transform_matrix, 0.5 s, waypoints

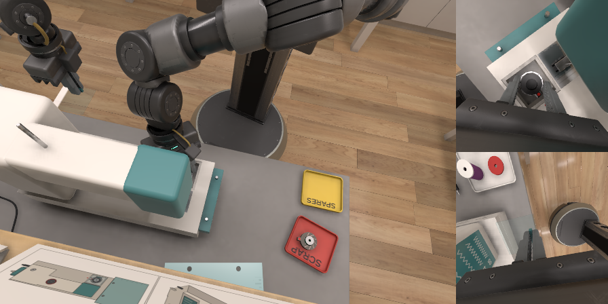R 509 -294 143, 0 0 -100, -97 -23 0, 5. L 562 16 77, 20 28 -94, 82 -57 0, 45. Camera 731 165 657, -42 -12 -90, -43 90 8
right matrix: 0.235 -0.972 -0.002 0.509 -0.972 -0.235 -0.001 -0.294 0.000 0.003 -1.000 0.143; gripper: 0.005
left matrix: 0.539 0.819 0.197 0.562 0.770 -0.573 0.279 0.016 0.341 0.001 -0.940 0.077; gripper: 0.045

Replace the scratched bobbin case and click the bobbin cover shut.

right matrix: 0.235 -0.972 0.000 0.509 -0.972 -0.235 -0.001 -0.294 0.001 0.001 -1.000 0.143; gripper: 0.000
left matrix: 0.538 0.819 0.197 0.552 0.771 -0.573 0.278 0.034 0.341 0.002 -0.940 0.113; gripper: 0.028
